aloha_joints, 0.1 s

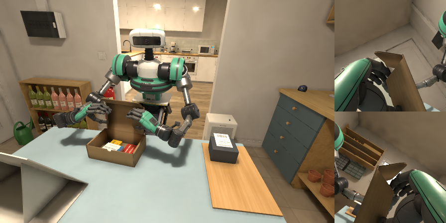R joints 46 25 -23 68 138 -91 -78, 500 -82 979, -24 89 -38, -4 39 92, 56, tips 12 11 124, 21 83 125, 4 83 125, -13 84 122, -27 86 109. L joints 46 23 -21 68 135 -90 -77, 503 70 978, -24 -89 -39, 3 39 -92, 57, tips 13 -11 124, 21 -83 125, 4 -83 125, -12 -84 121, -27 -86 109. Torso joints 220. Base. Camera 1113 345 1341, -89 -17 -43, -21 98 4
[0.802, 0.394, -0.375, 1.193, 2.356, -1.577, -1.345, 0.59, 0.013, -0.011, 0.124, 0.021, -0.083, 0.125, 0.004, -0.083, 0.125, -0.012, -0.084, 0.121, -0.027, -0.086, 0.109, 0.805, 0.436, -0.401, 1.195, 2.409, -1.583, -1.367, 0.59, 0.012, 0.011, 0.124, 0.021, 0.083, 0.125, 0.004, 0.083, 0.125, -0.013, 0.084, 0.122, -0.027, 0.086, 0.109, 0.220, 0.000, 0.000, 0.000]

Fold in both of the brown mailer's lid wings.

[0.825, 0.450, -0.386, 1.166, 2.392, -1.616, -1.331, 0.58, 0.015, -0.013, 0.124, 0.022, -0.083, 0.125, 0.004, -0.083, 0.125, -0.012, -0.084, 0.121, -0.027, -0.086, 0.109, 0.820, 0.494, -0.406, 1.178, 2.437, -1.617, -1.343, 0.58, 0.014, 0.012, 0.125, 0.021, 0.083, 0.125, 0.003, 0.084, 0.125, -0.013, 0.084, 0.122, -0.028, 0.085, 0.109, 0.220, 0.000, 0.000, 0.000]
